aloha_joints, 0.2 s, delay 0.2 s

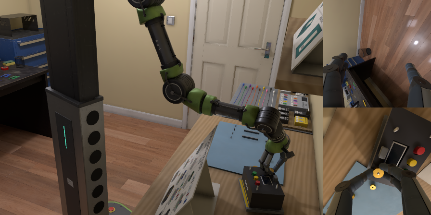R joints 77 18 71 33 -64 122, 253 -733 948, 0 0 -100, -89 46 0, 14, tips 0 -16 144, 12 13 145, -12 18 146. L joints 81 -1 88 0 -83 -46, 216 646 918, 54 41 -74, -62 -40 -67, 126, tips 0 75 145, 12 -74 147, -12 -74 147. Torso joints 822. Base. Camera -750 -1027 1620, 69 59 -41, 66 -75 3
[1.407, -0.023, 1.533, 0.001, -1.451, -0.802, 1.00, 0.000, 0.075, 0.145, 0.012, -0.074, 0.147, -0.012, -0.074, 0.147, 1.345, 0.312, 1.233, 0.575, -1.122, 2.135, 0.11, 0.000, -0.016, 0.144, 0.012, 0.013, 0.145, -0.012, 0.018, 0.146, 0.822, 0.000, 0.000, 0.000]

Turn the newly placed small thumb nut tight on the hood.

[1.407, -0.022, 1.530, 0.001, -1.450, -0.802, 1.00, 0.000, 0.075, 0.145, 0.012, -0.074, 0.147, -0.012, -0.074, 0.147, 1.343, 0.305, 1.255, 0.571, -1.133, 2.145, 0.00, 0.000, -0.015, 0.144, 0.012, 0.013, 0.145, -0.012, 0.017, 0.146, 0.822, 0.000, 0.000, 0.001]
